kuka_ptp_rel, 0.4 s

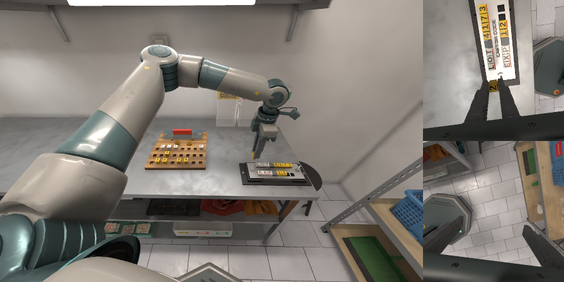R joints 31 106 -12 128 -67 97 -147, 338 -500 237, 0 0 -100, 0 -100 0, 128. L joints 107 18 -106 97 -75 78 9, 590 31 120, -1 1 -100, -92 -40 0, 20. Torso joints 617. Base. Head 24 41. Camera 131 32 550, 69 31 -66, 41 -91 0

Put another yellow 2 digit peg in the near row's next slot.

R: PTP_REL {A1 -0.12, A2 0.00, A3 0.20, A4 0.07, A5 0.04, A6 0.03, A7 0.11}
L: PTP_REL {A1 -3.13, A2 -13.47, A3 1.47, A4 -14.56, A5 0.52, A6 1.23, A7 -0.71}
L: GRIP(0.0)
